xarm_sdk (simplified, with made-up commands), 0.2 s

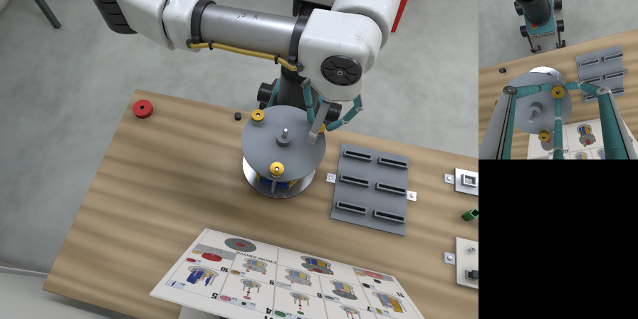R 415 96 149, 0 0 -100, 61 79 0, 32, tips 0 -23 200, 20 11 200, -20 11 200. Camera 782 75 738, -37 -17 -91, -35 94 -3
arm.set_servo_cartesian([414.7, 95.9, 148.9, -180.0, -0.1, 142.6])
arm.set_gripper_position(157)
arm.move_thumb(0.0, -22.5, 199.8)
arm.move_index(19.7, 11.3, 199.6)
arm.move_middle(-19.5, 11.2, 199.9)

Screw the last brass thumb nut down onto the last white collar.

arm.set_servo_cartesian([414.3, 96.0, 149.3, -180.0, -0.2, 161.5])
arm.set_gripper_position(160)
arm.move_thumb(0.0, -22.0, 199.5)
arm.move_index(19.1, 10.8, 199.3)
arm.move_middle(-19.4, 11.1, 199.9)
